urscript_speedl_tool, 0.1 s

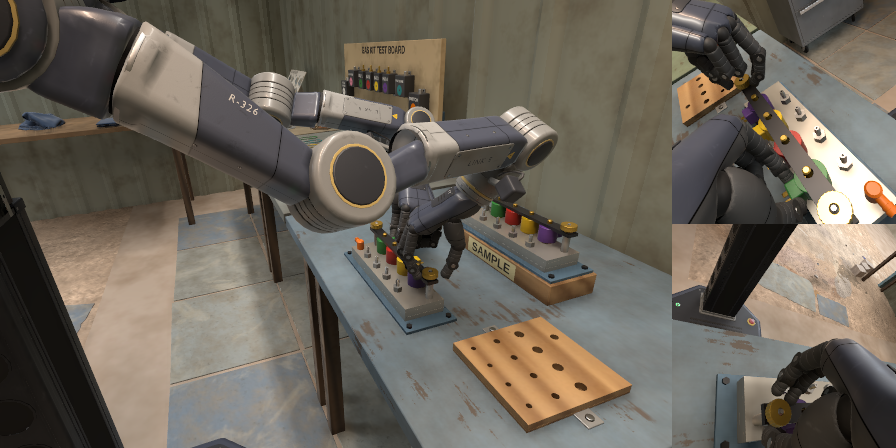R 135 341 561, 0 100 0, -98 0 20, 28, tips 15 25 124, 24 69 125, 6 68 125, -10 40 66, -21 39 60. L 103 366 729, -26 97 -3, -13 0 99, 7, tips 17 -30 125, 16 -58 126, 7 -44 65, -10 -41 57, -21 -39 53. Base. Camera 425, -2 41 91, 100 5 0

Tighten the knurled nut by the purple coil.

speedl(in_tool([0.000, 0.000, 0.000, 0.00, 0.00, 0.00]), a=5) # right
rq_move(179) # right
set_thumb([0.000, 0.000, 0.000]) # right
set_index([0.000, 0.000, 0.000]) # right
set_middle([0.000, 0.000, 0.000]) # right
set_ring([0.000, 0.000, 0.000]) # right
set_little([0.000, 0.000, 0.000]) # right
speedl(in_tool([0.000, 0.000, 0.000, 0.00, 0.00, 0.00]), a=5) # left
rq_move(255) # left
set_thumb([0.006, 0.099, 0.027]) # left
set_index([-0.002, -0.061, 0.025]) # left
set_middle([0.000, 0.000, 0.000]) # left
set_ring([0.000, 0.000, 0.000]) # left
set_little([0.000, 0.000, 0.000]) # left
set_base([0.000, 0.000, 0.00])
